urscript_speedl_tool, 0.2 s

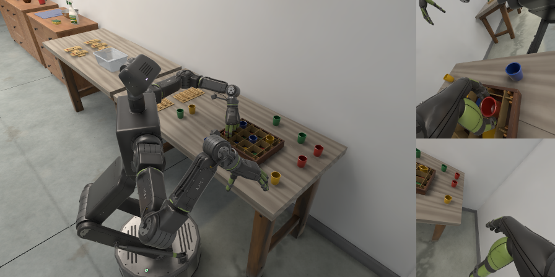R 121 720 665, 0 100 0, 98 0 22, 96, tips 15 -12 123, 21 106 124, 4 106 125, -13 107 122, -28 104 102. L 108 947 1269, -1 100 1, 4 -1 100, 44, tips 15 -16 124, 24 -75 126, 7 -75 126, -10 -43 57, -21 -41 52. Base. Camera 1012, 0 62 79, 100 0 0

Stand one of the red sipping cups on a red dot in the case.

speedl(in_tool([0.002, -0.001, -0.001, 0.00, 0.00, 0.00]), a=5) # right
rq_move(0) # right
set_thumb([0.000, 0.000, 0.000]) # right
set_index([0.000, 0.000, 0.000]) # right
set_middle([0.000, 0.000, 0.000]) # right
set_ring([0.000, 0.000, 0.000]) # right
set_little([0.000, 0.000, 0.000]) # right
speedl(in_tool([0.000, 0.000, -0.005, 0.01, -0.04, -0.03]), a=5) # left
rq_move(51) # left
set_thumb([0.000, 0.066, 0.000]) # left
set_index([0.000, -0.077, -0.001]) # left
set_middle([0.000, -0.082, -0.001]) # left
set_ring([0.000, 0.016, 0.021]) # left
set_little([-0.002, 0.005, 0.015]) # left
set_base([0.000, 0.000, 0.00])
